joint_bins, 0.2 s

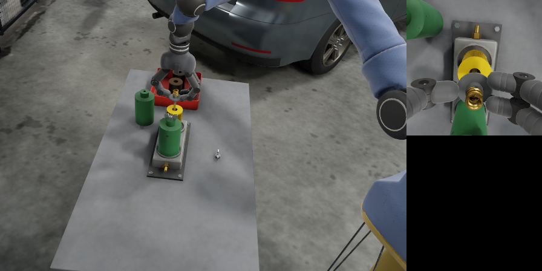R joints 0 120 -14 108 -68 23 -45, 525 -739 184, 0 -1 -100, -90 43 -1, 30, tips 0 -28 159, 15 23 160, -15 25 160. Torso joints 597. Base. Camera 926 240 928, -36 -67 -65, -91 39 10

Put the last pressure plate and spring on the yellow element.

124 123 127 129 132 121 130 25 128 128 128 128 128 128 128 128 128 128 128 128 128
